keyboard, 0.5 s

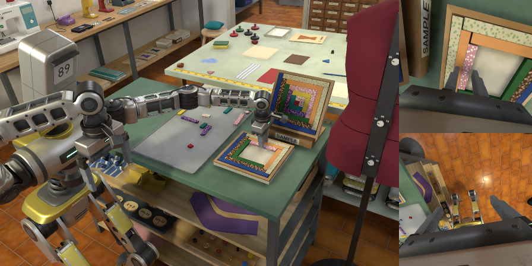R -267 558 678, 0 100 0, -57 0 -82, 110. L 196 885 1207, 5 100 7, -56 9 -82, 29. Base. Camera 927, -4 56 83, 100 8 0

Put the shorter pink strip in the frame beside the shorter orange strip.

L> a10 r49 w23 k3 e8 j2
